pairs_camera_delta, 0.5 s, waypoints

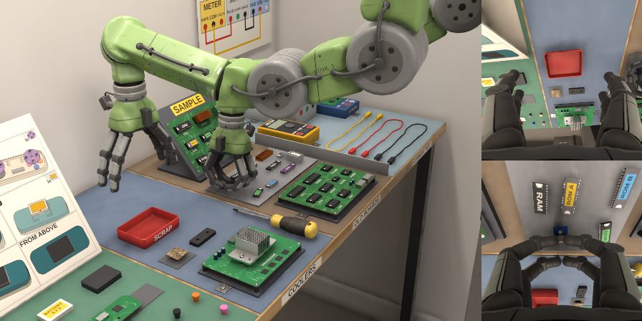R -27 65 1337, -4 95 32, 85 20 -49, 6, tips 18 -12 131, 18 10 131, -18 8 131, -18 -8 131. L -199 17 1138, 3 90 43, 66 -34 67, 126, tips 18 74 147, 18 -74 147, -18 -74 147, -18 74 147. Base. Camera 647, -3 -90 -43

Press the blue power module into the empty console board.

R: position x=+0 y=+0 z=+0 grip=-6 thumb thumb_x=+0 thumb_y=+6 thumb_z=-4 index index_x=+0 index_y=-10 index_z=-6 middle middle_x=+0 middle_y=-10 middle_z=-6 ring ring_x=+0 ring_y=+9 ring_z=-6 | L: position x=+0 y=+0 z=+0 rotation rx=+0.0 ry=+0.0 rz=+0.1 | base forward=+0 left=+0 turn_left=+0.0
